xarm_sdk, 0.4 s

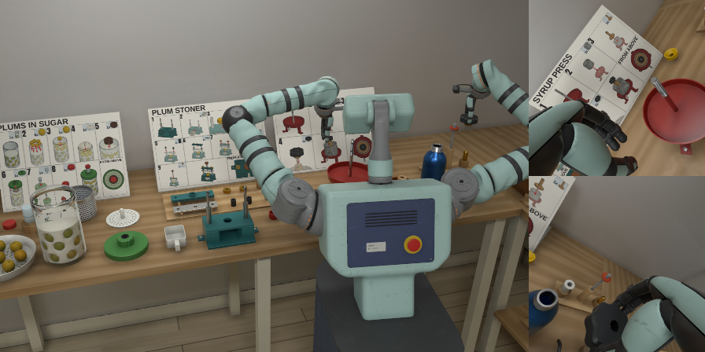R 478 -403 304, 0 0 -100, 93 -36 -1, 46, tips 13 9 105, 18 68 105, 3 68 105. L 507 61 243, -15 0 -99, -98 14 14, 18, tips 13 -24 104, 17 -55 105, 3 -54 105. Base. Camera -1122 438 1011, 87 -9 -48, -11 -99 0
right.set_servo_cartesian([477.7, -403.1, 304.5, -179.7, -0.1, 68.9])
right.set_gripper_position(488)
right.move_thumb(12.7, 8.9, 104.7)
right.move_index(17.7, 67.7, 105.4)
right.move_middle(2.8, 67.7, 105.3)
left.set_servo_cartesian([507.3, 60.8, 242.5, 171.7, -0.9, -98.2])
left.set_gripper_position(193)
left.move_thumb(12.9, -23.6, 104.1)
left.move_index(17.4, -54.7, 105.3)
left.move_middle(3.3, -54.4, 105.2)
base.move(0.0, 0.0, 0.0)

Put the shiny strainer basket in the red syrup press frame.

right.set_servo_cartesian([478.0, -402.7, 304.6, -179.7, 0.0, 68.9])
right.set_gripper_position(330)
right.move_thumb(13.8, 30.9, 101.6)
right.move_index(17.1, 52.7, 103.2)
right.move_middle(3.2, 60.9, 104.1)
left.set_servo_cartesian([522.7, 185.8, 233.3, 171.2, -0.1, -86.1])
left.set_gripper_position(195)
left.move_thumb(12.9, -23.7, 104.1)
base.move(0.0, -0.2, 0.0)
